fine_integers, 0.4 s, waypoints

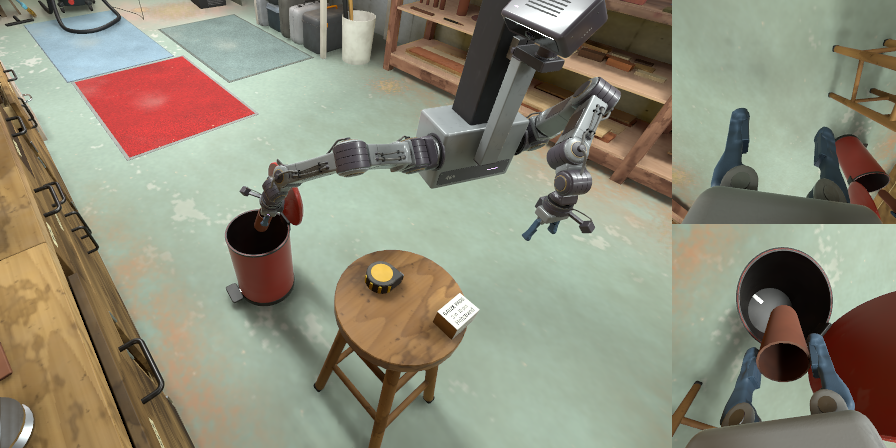R -70 -671 515, -40 -18 -90, -89 31 33, 49. L 368 23 662, 0 0 -100, 0 -100 0, 72. Base. Camera 820 -748 1381, -65 24 -72, 32 95 3
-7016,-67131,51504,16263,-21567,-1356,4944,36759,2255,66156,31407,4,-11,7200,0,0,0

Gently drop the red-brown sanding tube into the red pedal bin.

-11309,-70115,43757,14697,-22092,-1323,4822,36757,2263,66151,31422,9,-14,7200,-4,-1,0
